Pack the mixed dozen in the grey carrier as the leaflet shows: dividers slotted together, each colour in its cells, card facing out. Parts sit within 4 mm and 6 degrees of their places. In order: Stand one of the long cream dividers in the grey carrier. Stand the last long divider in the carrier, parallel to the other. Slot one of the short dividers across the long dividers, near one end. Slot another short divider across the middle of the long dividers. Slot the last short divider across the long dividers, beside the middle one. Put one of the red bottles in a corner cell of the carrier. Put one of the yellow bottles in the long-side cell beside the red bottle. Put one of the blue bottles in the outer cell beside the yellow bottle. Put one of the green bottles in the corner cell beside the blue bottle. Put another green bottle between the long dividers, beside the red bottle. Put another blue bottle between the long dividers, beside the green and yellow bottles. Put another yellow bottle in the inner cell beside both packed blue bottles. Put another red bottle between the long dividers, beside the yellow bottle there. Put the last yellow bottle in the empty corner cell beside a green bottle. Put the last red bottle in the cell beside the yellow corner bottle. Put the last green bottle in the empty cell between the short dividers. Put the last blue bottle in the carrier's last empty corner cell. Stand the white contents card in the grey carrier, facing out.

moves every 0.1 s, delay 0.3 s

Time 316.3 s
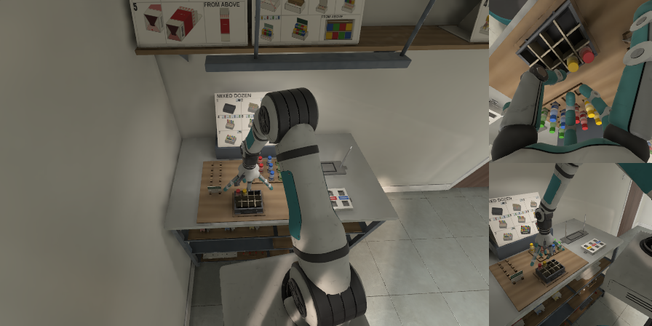C550 R509710394498600500495500600033t500475646i612464630m514520647r486520646l389464631e526566334

R541502531
R540506529
R536510525501500499500
R528513520
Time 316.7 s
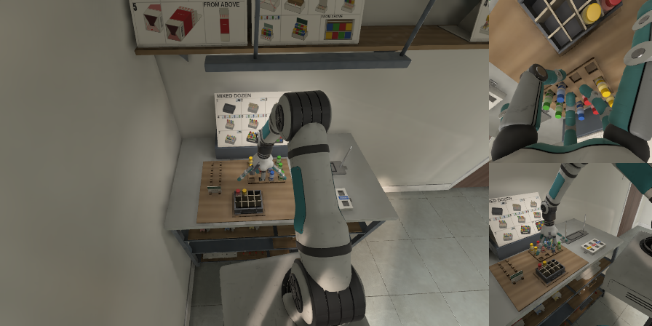C550 R527710407499600499495500600034t500475646i612464629m515520647r485520646l388464629e535571339

R517514512
R508512504
R502506500
R500501499500500499500
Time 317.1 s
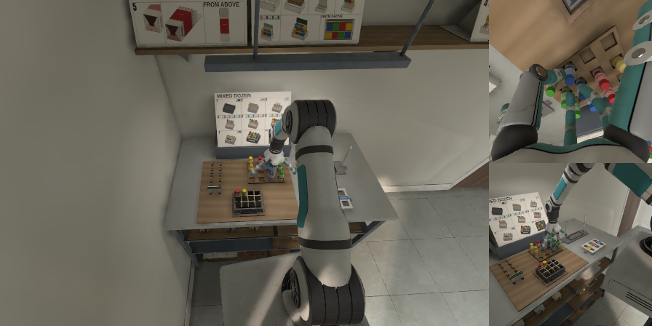C550 R539716416499600500495500600034t500475646i612464629m515520647r485520646l388464629e540580345

hold
hold
hold
R500505500t500501500m499499499
